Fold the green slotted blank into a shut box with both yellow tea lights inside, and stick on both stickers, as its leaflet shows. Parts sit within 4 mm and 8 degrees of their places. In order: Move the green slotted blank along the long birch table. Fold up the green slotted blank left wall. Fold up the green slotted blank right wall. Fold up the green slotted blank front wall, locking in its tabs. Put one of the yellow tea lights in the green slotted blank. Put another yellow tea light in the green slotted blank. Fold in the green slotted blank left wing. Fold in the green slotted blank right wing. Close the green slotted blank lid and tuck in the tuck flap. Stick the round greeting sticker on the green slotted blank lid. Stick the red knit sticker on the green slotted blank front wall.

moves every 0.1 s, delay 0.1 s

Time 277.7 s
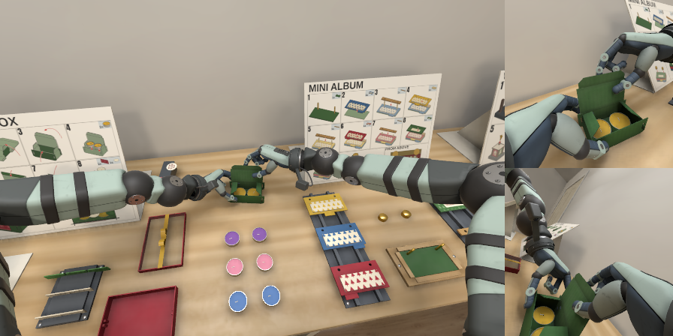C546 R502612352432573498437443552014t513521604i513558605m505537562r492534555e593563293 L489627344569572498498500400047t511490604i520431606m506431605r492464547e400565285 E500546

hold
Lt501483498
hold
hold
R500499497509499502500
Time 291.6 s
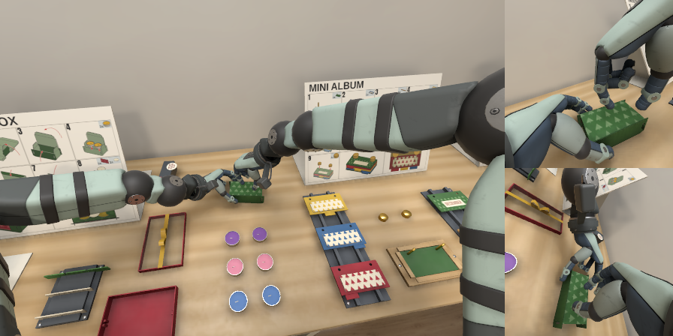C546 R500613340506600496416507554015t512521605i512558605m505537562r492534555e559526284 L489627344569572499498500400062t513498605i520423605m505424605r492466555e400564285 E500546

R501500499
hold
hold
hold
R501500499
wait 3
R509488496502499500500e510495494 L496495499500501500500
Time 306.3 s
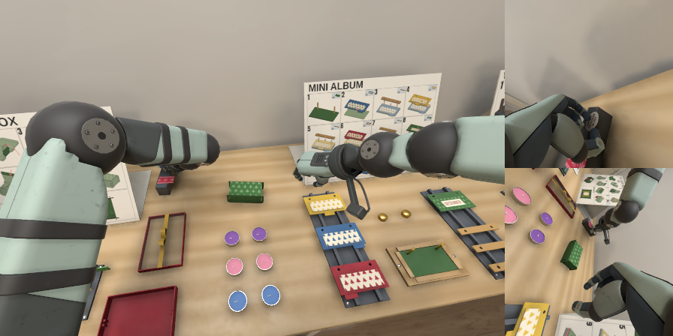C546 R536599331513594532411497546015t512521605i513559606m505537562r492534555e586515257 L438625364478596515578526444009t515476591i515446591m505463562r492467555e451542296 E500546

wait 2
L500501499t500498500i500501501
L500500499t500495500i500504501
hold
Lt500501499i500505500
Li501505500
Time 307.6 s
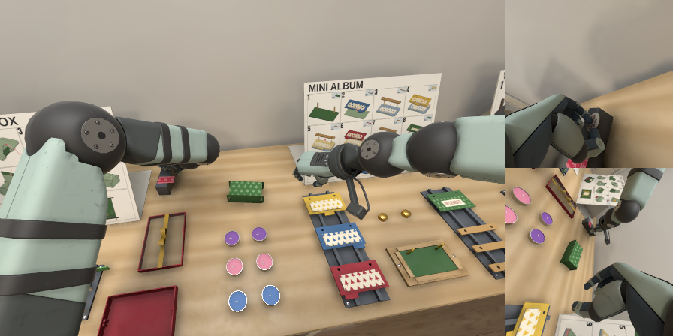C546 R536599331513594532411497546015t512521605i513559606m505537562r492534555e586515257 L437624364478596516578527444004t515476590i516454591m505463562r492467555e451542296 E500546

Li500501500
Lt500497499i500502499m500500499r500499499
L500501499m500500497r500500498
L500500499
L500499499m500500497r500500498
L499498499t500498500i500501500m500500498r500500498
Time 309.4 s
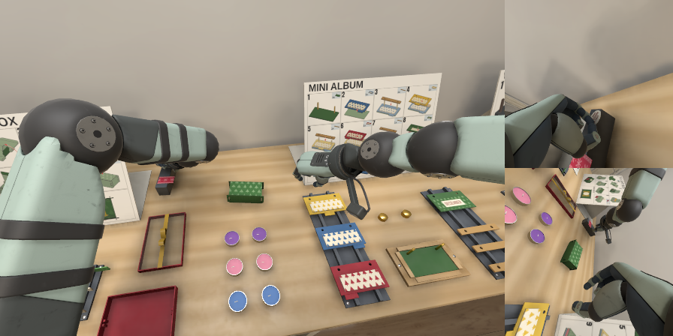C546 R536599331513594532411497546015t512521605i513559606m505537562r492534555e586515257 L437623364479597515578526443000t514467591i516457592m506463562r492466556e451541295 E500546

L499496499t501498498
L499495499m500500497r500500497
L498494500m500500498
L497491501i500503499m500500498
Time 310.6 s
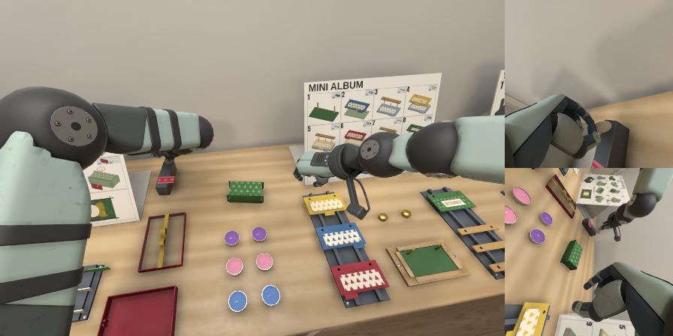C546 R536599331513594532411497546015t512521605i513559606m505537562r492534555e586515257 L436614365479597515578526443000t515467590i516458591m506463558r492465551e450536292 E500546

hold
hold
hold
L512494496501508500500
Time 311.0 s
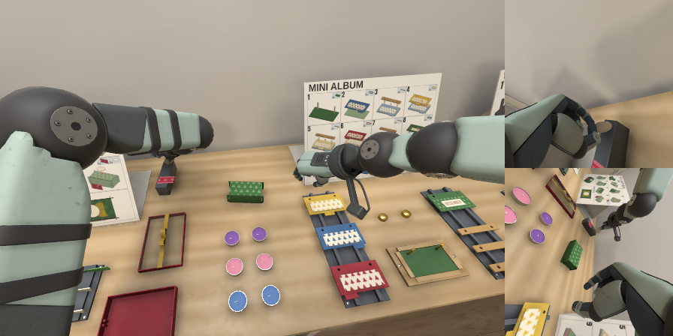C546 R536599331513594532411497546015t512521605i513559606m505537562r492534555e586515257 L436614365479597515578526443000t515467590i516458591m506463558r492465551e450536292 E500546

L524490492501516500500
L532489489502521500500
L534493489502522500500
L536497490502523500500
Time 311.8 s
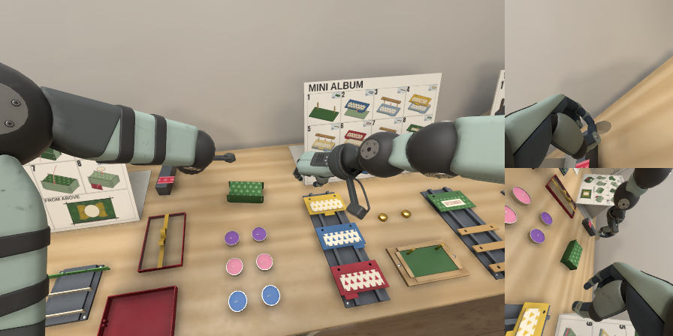C546 R536599331513594532411497546015t512521605i513559606m505537562r492534555e586515257 L464611358492595529530530409000t515467590i516458591m506463558r492465551e446525283 E500546

L536499489502524500500
L537500490502524500500e487500499
L537500490502525500500
L536500490501524500500
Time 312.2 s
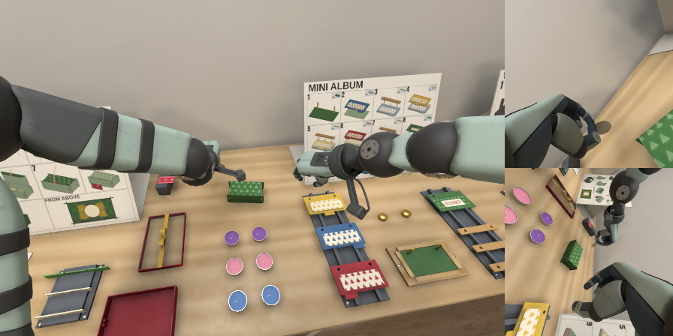C546 R536599331513594532411497546015t512521605i513559606m505537562r492534555e586515257 L480611354502595532497532405000t515467590i516458591m506463558r492465551e442524282 E500546

L533501491501523500500
L528503492501520500500t500498499
L523506493501516500500
L519506495501512500500
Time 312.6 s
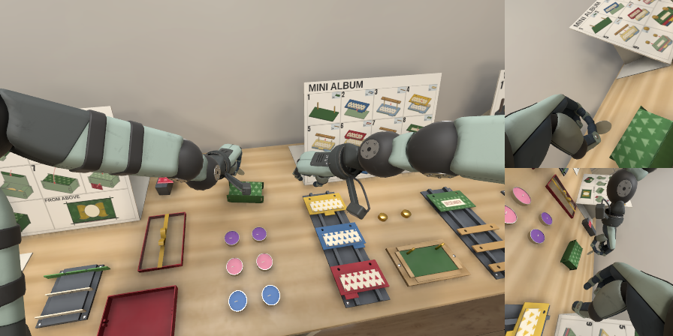C546 R536599331513594532411497546015t512521605i513559606m505537562r492534555e586515257 L493612351511594532470533411000t515467590i516458591m506463558r492465551e439526283 E500546

L516506495501510500500
L511504496501508500500
L505502498
L501500499500502500500i500501499
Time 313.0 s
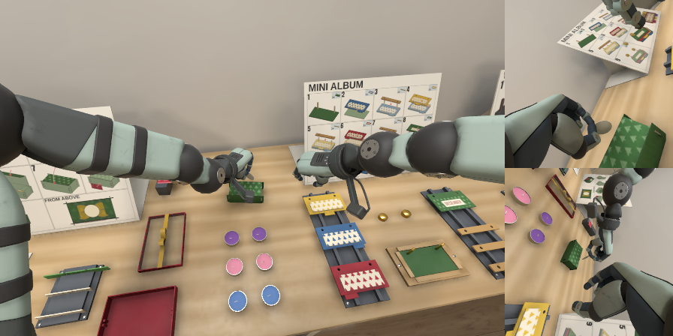C546 R536599331513594532411497546015t512521605i513559606m505537562r492534555e586515257 L498614350514594531460534415000t515467590i516458591m506463558r492465551e439528285 E500546

hold
hold
hold
hold
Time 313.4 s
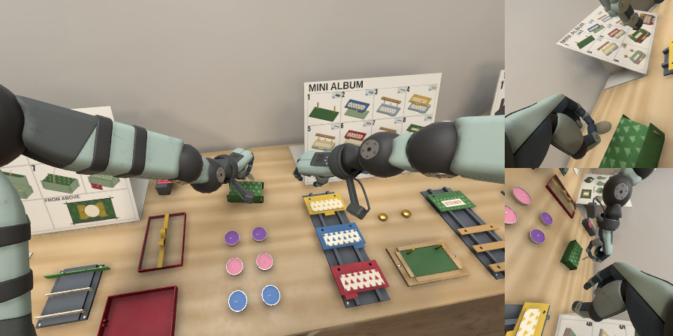C546 R536599331513594532411497546015t512521605i513559606m505537562r492534555e586515257 L498614350515594531459534415000t515467590i516458591m506463558r492465551e439528285 E500546

hold
L497504497
L495508495t500499499
L495509494500499500500
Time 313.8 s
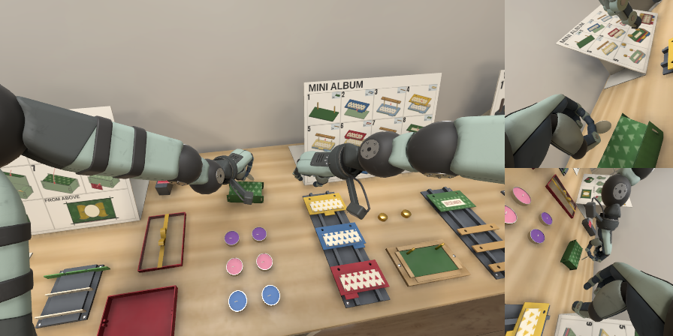C546 R536599331513594532411497546015t512521605i513559606m505537562r492534555e586515257 L497616349515594531460534415000t515467590i516458591m506463558r492465551e438529286 E500546

L495506493
L496504492
L496503491t500498499
L496504491
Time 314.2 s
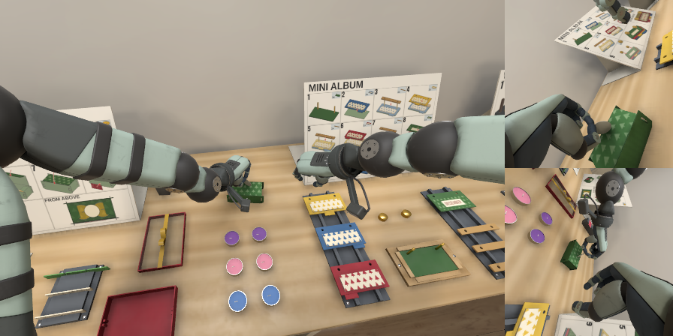C546 R536599331513594532411497546015t512521605i513559606m505537562r492534555e586515257 L495618346514594531460534415000t514467590i516458591m506463558r492465551e437529286 E500546

L496504492
L497503495i501502499
hold
Lt500497499
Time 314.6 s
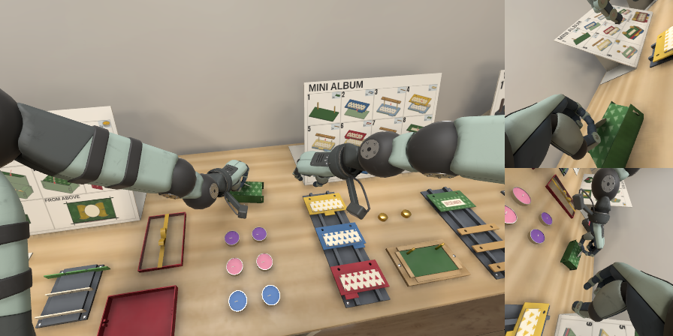C546 R536599331513594532411497546015t512521605i513559606m505537562r492534555e586515257 L494619345514594531460534415000t514467590i517458591m506463558r492465551e437529286 E500546

hold
L500499499i500503499
L501496502
L503493505
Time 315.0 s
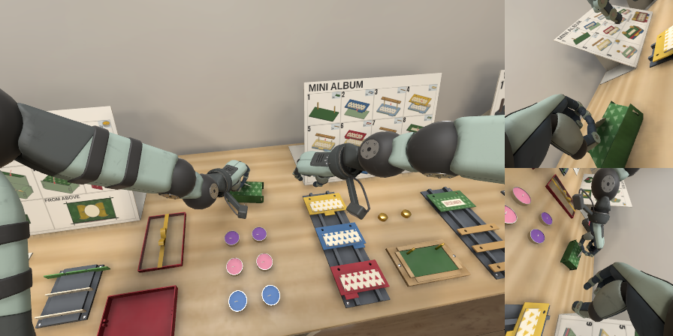C546 R536599331513594532411497546015t512521605i513559606m505537562r492534555e586515257 L495619345514594531460534415000t514467590i517458591m506463558r492465551e437529286 E500546

L504492508500501500500
L504493508500502500500
L504495506500504500500
L505497503500507500500
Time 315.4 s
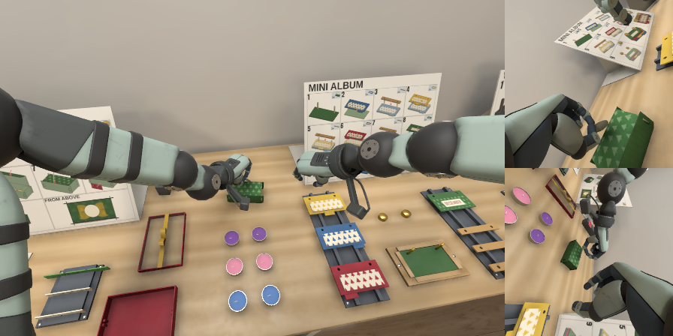C546 R536599331513594532411497546015t512521605i513559606m505537562r492534555e586515257 L496617348515594530458534416000t514467590i517458592m506463558r492465551e437529286 E500546

L504497502501510500500
L504498502501510500500
L502500500500506499500
L500502498
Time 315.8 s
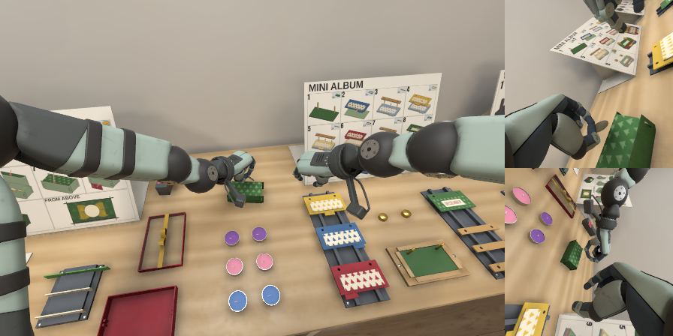C546 R536599331513594532411497546015t512521605i513559606m505537562r492534555e586515257 L498616349519594529448534422000t514467590i517458592m506463558r492465551e434531287 E500546

L498503496
L497503495
L496502494
L495502493
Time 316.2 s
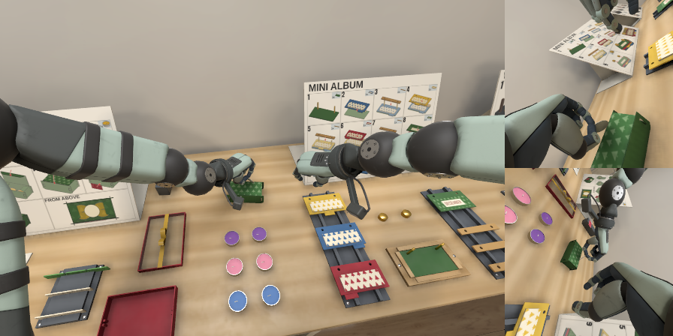C546 R536599331513594532411497546015t512521605i513559606m505537562r492534555e586515257 L497618348519594528448534422000t514467590i517458592m506463558r492465551e432531287 E500546

L495502493
L496503494
L496503494
L496503494
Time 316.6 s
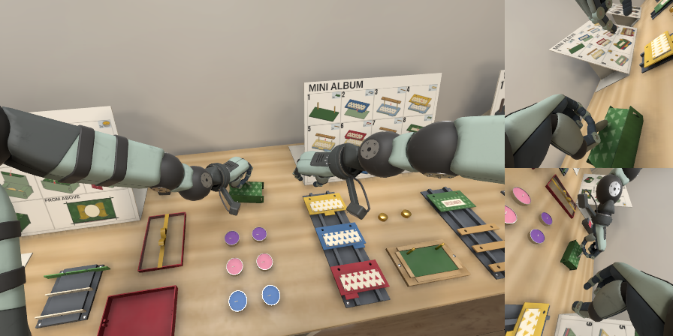C546 R536599331513594532411497546015t512521605i513559606m505537562r492534555e586515257 L496619345519594528448534422000t514467590i517458592m506463558r492465551e431531286 E500546

L497501496
hold
hold
L500500499
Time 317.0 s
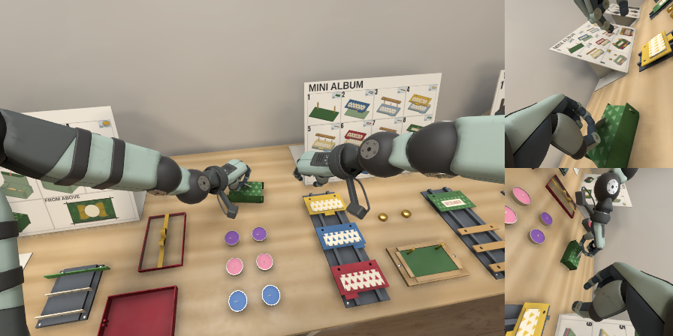C546 R536599331513594532411497546015t512521605i513559606m505537562r492534555e586515257 L495619344519594528448535422000t514467590i517458592m506463558r492465551e430531286 E500546

hold
hold
L500501498t501499500i500499500m500500502r500501502
L500502496t501500500i499498500m500500503r500501503
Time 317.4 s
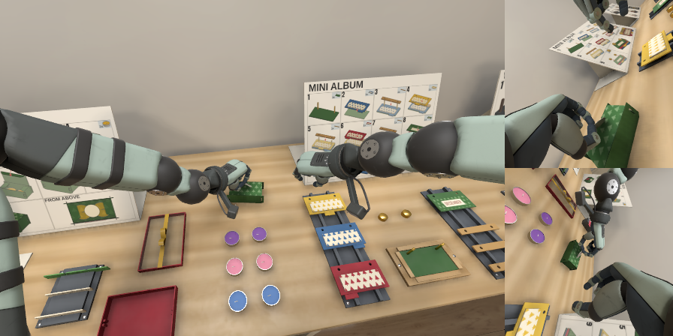C546 R536599331513594532411497546015t512521605i513559606m505537562r492534555e586515257 L495620344519594528448534422000t514467590i517458592m506463558r492465551e430532286 E500546

L500503497499500501500t500504500i499495500m500500504r500501503
L499503498t500508501i499492500r500500502
L500503499498500501500t500509501i499491500r500500502
L500504499498500502500t500506500
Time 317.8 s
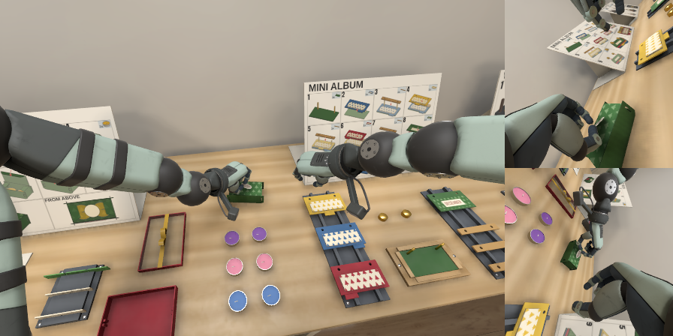C546 R536599331513594532411497546015t512521605i513559606m505537562r492534555e586515257 L495621344518595527448532421004t514473591i516450592m506463562r492466555e431532287 E500546

L500504500498500502500t500502499m500500501
L500504500498500501500t500499499
L500504500498500501500
L500504499498500501500
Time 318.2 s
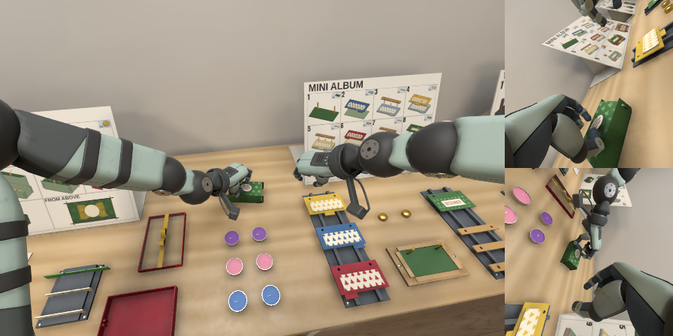C546 R536599331513594532411497546015t512521605i513559606m505537562r492534555e586515257 L495623344516596524447529420007t514475590i515447592m506463562r492466556e433532288 E500546

L500502499499500501500
hold
hold
L501501500493501505500
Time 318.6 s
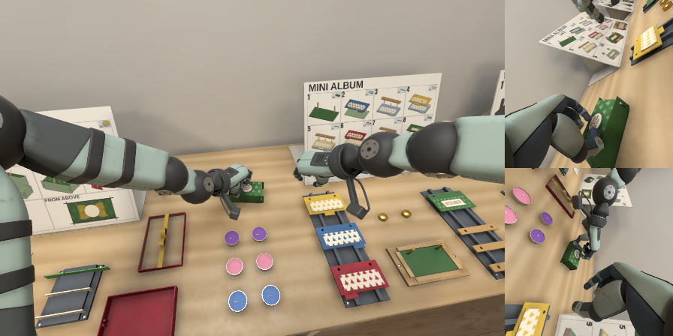C546 R536599331513594532411497546015t512521605i513559606m505537562r492534555e586515257 L495624344515596523447527420007t514474590i515447592m506463562r492466556e433532288 E500546

L501502500486501509500
L501502500484500511500
L500502500486500510500
L500501500490500507500
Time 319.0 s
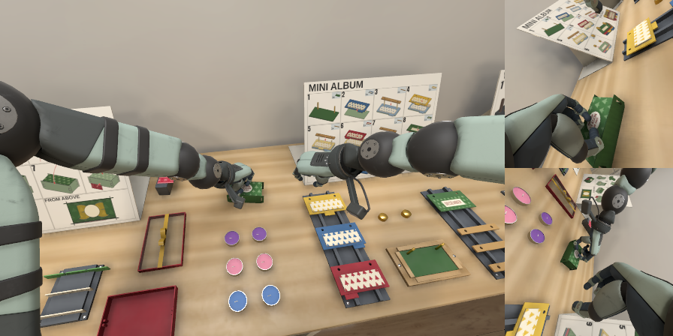C546 R536599331513594532411497546015t512521605i513559606m505537562r492534555e586515257 L495625344502600503444503417007t514475590i515447591m506463562r492466556e441530287 E500546

L499502499494500504500
hold
Li499499501
hold
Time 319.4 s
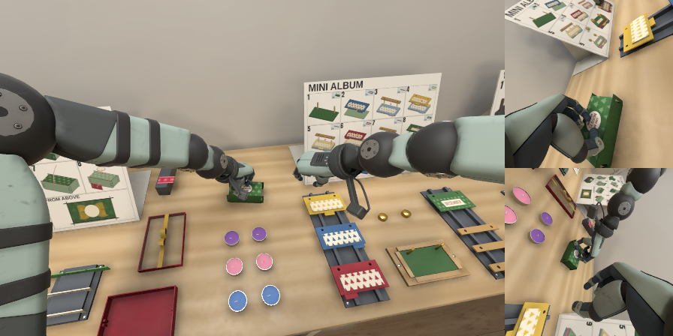C546 R536599331513594532411497546015t512520605i513559606m505537562r492534555e586515257 L495625344499600498444497417007t514475591i515447591m506463562r492466556e443530287 E500546

Li499499502
Rt500499500i500501500
hold
hold
Li499498502
hold
Li499498503
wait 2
Lt501499499i499497503
hold
R498499499 Lt501498499
hold
Li499496503
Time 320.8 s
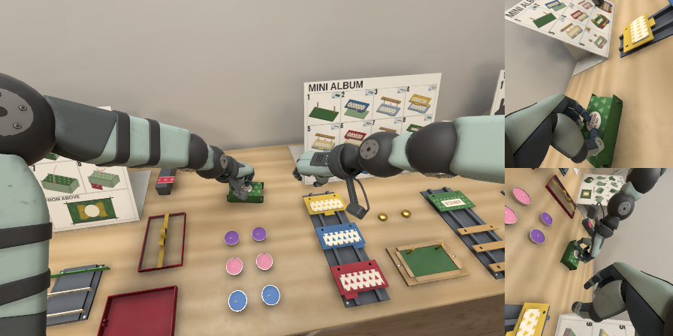C546 R535599331513594532411497546016t512520605i513560606m505537562r492534555e586515257 L495625344499600498444497417007t514475591i515447591m506463562r492466556e443530287 E500546

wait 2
Lt501502500i498492503
Lt500506500i497488503
Lt500507500i497487503
R500500500 Lt499505500i497488502
Li498490502
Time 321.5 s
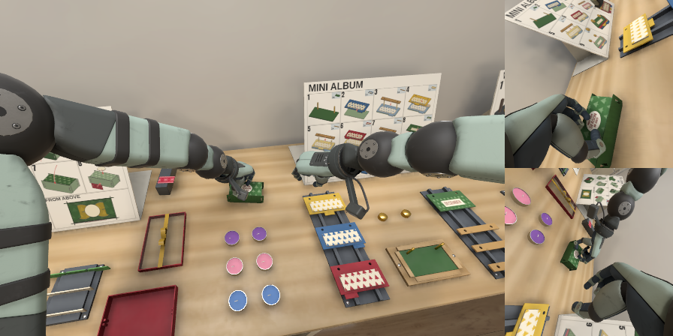C546 R535599331513594532411497546016t512520605i513560606m505537562r492534555e586515258 L495625344499600498444497417015t515480591i514441592m506463562r492466556e443529288 E500546

Li498492501
hold
Li499495502
Li499497502
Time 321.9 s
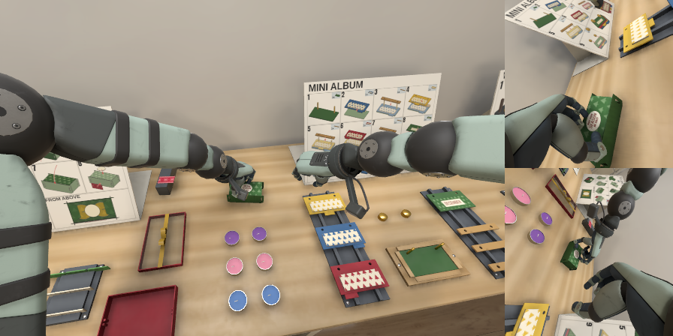C546 R536599331513594532411497546016t512520605i513560606m505537562r492534555e586515257 L495625344499600498444498417018t514481591i513437592m506463562r492466556e443529288 E500546

Li499498502
Lt500499500i499499502
L499501499i499499502
L499499499i499500502
L499498499
L499496499i500501501e497501501
L499496497498500502500i500501500
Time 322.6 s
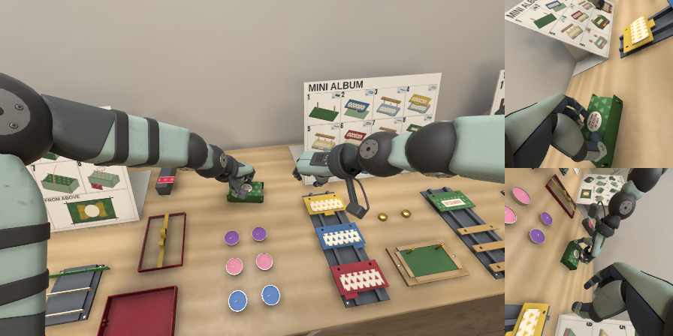C546 R536599331513594532411497546016t512520605i513560606m505537562r492534555e586515257 L495624344498600497444497417017t514480591i513438593m506463562r492466556e442529287 E500546

L498497494494499504500i500502499
L497497492491499506500i501502498
L497498491490500507500
L498500493492500505500i500502499
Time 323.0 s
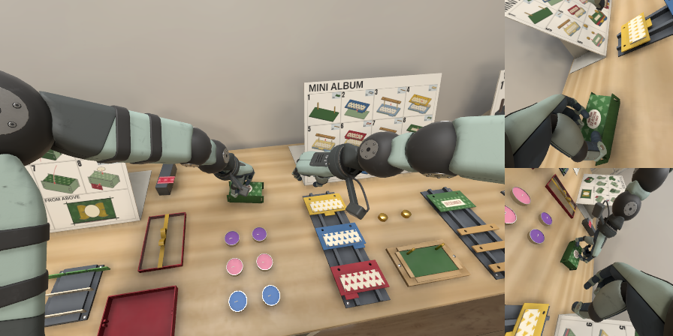C546 R536599331513594532411497546016t512520605i513560606m505537562r492534555e586515257 L494624341492599488445485418016t514480591i514440592m506463562r492466556e445528286 E500546

L499504497i500501500
L499505499499500501500
hold
L498500498
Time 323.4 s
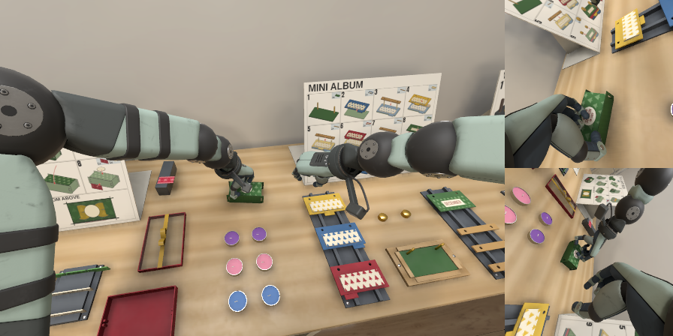C546 R536599331513594532411497546016t512520605i513560606m505537562r492534555e586515257 L494624340489598483446479419015t514480591i514442591m506463562r492466556e447528287 E500546

L498497498
L497496501
L494496505
L493500505
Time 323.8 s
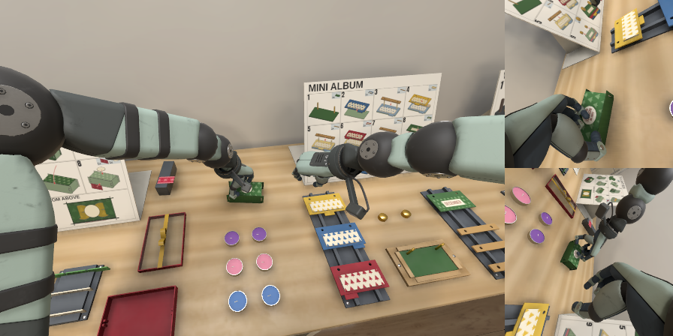C546 R536599331513594532411497546016t512520605i513560606m505537562r492534555e586515257 L493624340488598483446479419015t514480591i514441592m506463562r492466556e446528286 E500546

L496504502
L499505500
hold
L500500499
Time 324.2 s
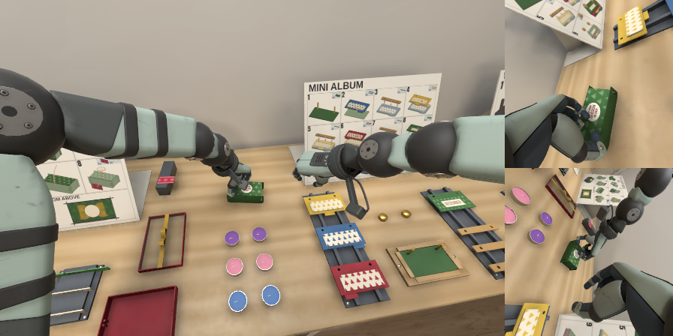C546 R536599331513594532411497546016t512520605i513560606m505537562r492534555e586515257 L491625342488598483446479419015t514480591i514442591m506463562r492466556e446529287 E500546

L500497499
L500495497i500498501
L499496494i500499500
L499498491
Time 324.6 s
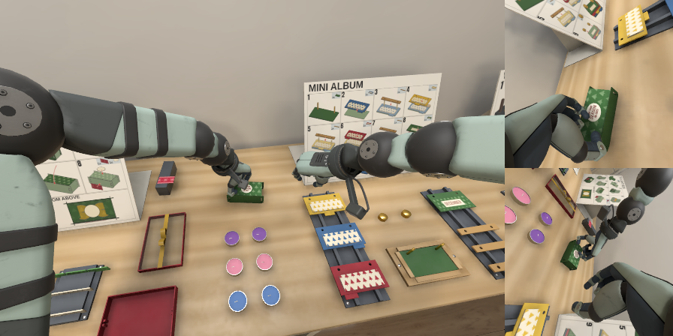C546 R536599331513594532411497546016t512520605i513560606m505537562r492534555e586515257 L491623341488598483446479419015t514480591i514441592m506463562r492466556e445528286 E500546

L499499490
L499501492
L499505496
L500505499
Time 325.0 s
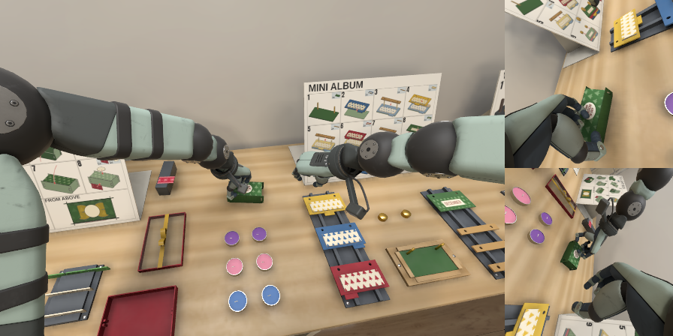C546 R536599331513594532411497546016t512520605i513560606m505537562r492534555e586515257 L491624338488598483446479419015t514480591i514440591m506463562r492466556e445527286 E500546

hold
L499500499
L499497499
L501495499
